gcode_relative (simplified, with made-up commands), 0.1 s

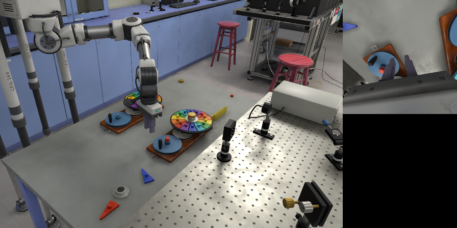R 746 -24 84, 0 0 -100, -90 43 0, 26. Base. Camera 1212 -791 693, -37 77 -52, 89 45 2

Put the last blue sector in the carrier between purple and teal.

G91 G1 X11.4 Y-22.8 Z-3.0 A0.0 B0.0 C-1.3 S26.1
